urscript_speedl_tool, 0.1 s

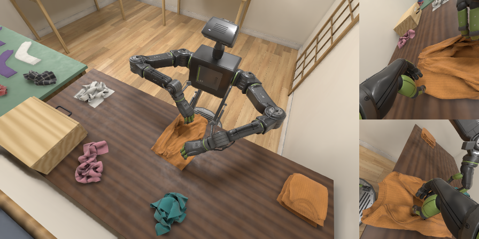R 83 800 557, -2 100 2, 72 3 -69, 26, tips 15 27 124, 21 67 126, 4 67 125, -13 68 122, -28 70 109. L 93 808 338, -7 100 1, 100 7 -2, 24, tips 15 -27 125, 21 -66 126, 4 -66 126, -12 -67 121, -28 -69 109. Base. Camera 886, 4 83 56, 100 -5 0

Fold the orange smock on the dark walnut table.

speedl(in_tool([0.121, 0.135, 0.013, 0.08, 0.01, -0.14]), a=5) # right
rq_move(188) # right
set_thumb([0.000, 0.000, 0.000]) # right
set_index([0.000, 0.000, 0.000]) # right
set_middle([0.000, 0.000, 0.000]) # right
set_ring([0.000, 0.000, 0.000]) # right
set_little([0.000, 0.000, 0.000]) # right
speedl(in_tool([-0.080, -0.080, 0.039, -0.01, -0.01, -0.08]), a=5) # left
rq_move(191) # left
set_thumb([0.000, 0.000, 0.000]) # left
set_index([0.000, 0.000, 0.000]) # left
set_middle([0.000, 0.000, 0.000]) # left
set_ring([0.000, 0.000, 0.000]) # left
set_little([0.000, 0.000, 0.000]) # left
set_base([0.000, 0.000, 0.00])
